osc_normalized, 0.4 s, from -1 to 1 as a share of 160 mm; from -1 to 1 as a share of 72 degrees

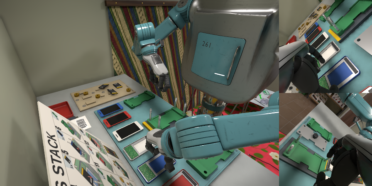R 393 -58 151, -1 -5 -100, 16 99 -5, 26, tips 16 18 107, 16 75 108, 6 44 75. L 547 128 46, 0 0 -100, 1 100 0, 40, tips 15 -9 116, 15 -85 117, 6 -43 74. Base. Camera 752 323 443, -49 -70 -52, -82 57 0

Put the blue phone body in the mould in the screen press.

[0.109, -0.549, -0.002, 0.033, -0.014, -0.122, 0.45, 0.000, 0.000, 0.000, 0.000, 0.000, 0.000, 0.000, 0.000, 0.000, -0.001, 0.000, -0.005, 0.000, 0.000, 0.000, 0.16, 0.000, 0.000, 0.000, 0.000, 0.000, 0.000, 0.000, 0.000, 0.000, 0.000, 0.000, 0.000]
